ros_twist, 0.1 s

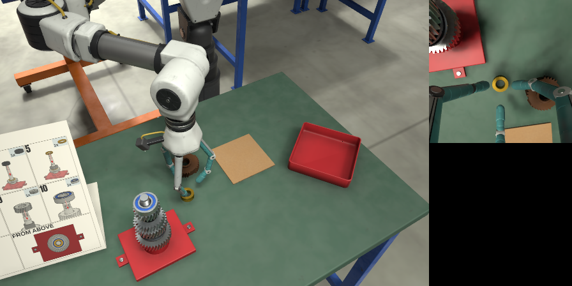R 639 -338 58, 0 0 -100, -79 61 0, 43, tips 0 -28 200, 25 14 200, -24 14 200. Base. Camera 1122 -508 765, -59 30 -75, 46 89 -1

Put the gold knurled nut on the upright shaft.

twist: {linear: {x: -0.001, y: 0.001, z: -0.006}, angular: {x: 0.00, y: 0.00, z: 0.00}}
gripper: {position: 0.043}
thumb: {thumb_x: 0.000, thumb_y: 0.000, thumb_z: 0.000}
index: {index_x: 0.000, index_y: 0.000, index_z: 0.000}
middle: {middle_x: 0.000, middle_y: 0.000, middle_z: 0.000}
cmd_vel: {linear: {x: 0.000, y: 0.000}, angular: {z: 0.00}}
